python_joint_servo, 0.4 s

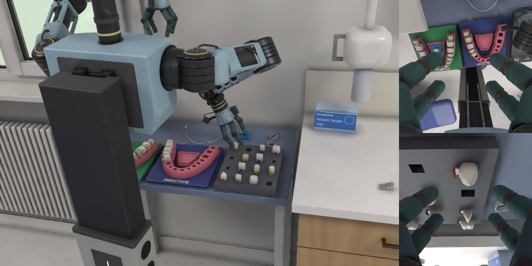R joints 84 26 -123 94 -111 79 -111, 442 -206 81, 6 -43 -90, 99 14 0, 57, tips 18 -36 131, 19 37 131, -19 36 131, -19 -36 131. L joints 116 25 -86 91 -66 104 -20, 432 62 480, 0 0 -100, 0 -100 0, 50, tips 19 33 131, 19 -33 131, -19 -33 131, -19 33 131. Torso joints 854. Base. Camera -851 -679 913, 78 38 -50, 40 -91 -8
right.servo_j([1.458, 0.460, -2.141, 1.635, -1.940, 1.380, -1.939])
right.gripper.move(0.057)
right.move_thumb(0.018, -0.036, 0.131)
right.move_index(0.019, 0.037, 0.131)
right.move_middle(-0.019, 0.036, 0.131)
right.move_ring(-0.019, -0.036, 0.131)
left.servo_j([2.019, 0.439, -1.494, 1.591, -1.150, 1.818, -0.349])
left.gripper.move(0.050)
left.move_thumb(0.019, 0.033, 0.131)
left.move_index(0.019, -0.033, 0.131)
left.move_middle(-0.019, -0.033, 0.131)
left.move_ring(-0.019, 0.033, 0.131)
torso.move(0.854)
base.move(0.000, 0.000, 0.000)

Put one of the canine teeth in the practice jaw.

right.servo_j([1.417, 0.434, -2.151, 1.581, -1.957, 1.351, -1.939])
right.gripper.move(0.045)
right.move_thumb(0.018, -0.029, 0.131)
right.move_index(0.019, 0.030, 0.131)
right.move_middle(-0.019, 0.029, 0.131)
right.move_ring(-0.019, -0.029, 0.131)
